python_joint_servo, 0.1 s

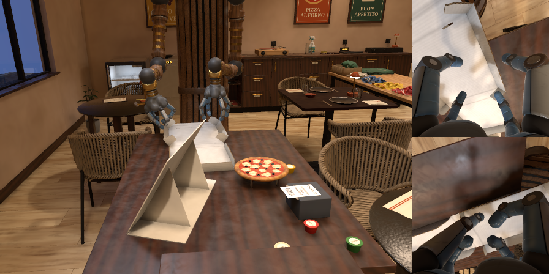R joints 0 18 -7 78 14 -102 -121, 634 -135 96, -14 18 -98, -63 75 22, 15, tips 0 0 179, 34 0 132, 0 34 132, -35 0 132. L joints -8 -6 -5 111 -1 -103 -42, 486 138 117, 4 -1 -100, -56 82 -3, 124, tips 0 77 179, 66 0 179, 0 -66 179, -66 0 179. Torso joints 603. Base. Camera 2278 300 624, -94 -11 -33, -11 99 -2
right.servo_j([-0.002, 0.319, -0.127, 1.361, 0.237, -1.786, -2.110])
right.gripper.move(0.015)
right.move_thumb(0.000, 0.000, 0.179)
right.move_index(0.034, 0.000, 0.132)
right.move_middle(0.000, 0.034, 0.132)
right.move_ring(-0.035, 0.000, 0.132)
left.servo_j([-0.145, -0.101, -0.096, 1.935, -0.011, -1.790, -0.733])
left.gripper.move(0.124)
left.move_thumb(0.000, 0.077, 0.179)
left.move_index(0.066, 0.000, 0.179)
left.move_middle(0.000, -0.066, 0.179)
left.move_ring(-0.066, 0.000, 0.179)
torso.move(0.603)
base.move(0.000, 0.000, 0.000)

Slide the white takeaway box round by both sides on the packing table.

right.servo_j([0.003, 0.289, -0.114, 1.402, 0.234, -1.793, -2.057])
right.move_ring(-0.034, 0.000, 0.133)
left.servo_j([-0.145, -0.096, -0.102, 1.926, -0.037, -1.800, -0.668])
left.gripper.move(0.112)
left.move_thumb(0.000, 0.068, 0.179)
left.move_index(0.062, 0.000, 0.179)
left.move_middle(0.000, -0.062, 0.179)
left.move_ring(-0.062, 0.000, 0.179)
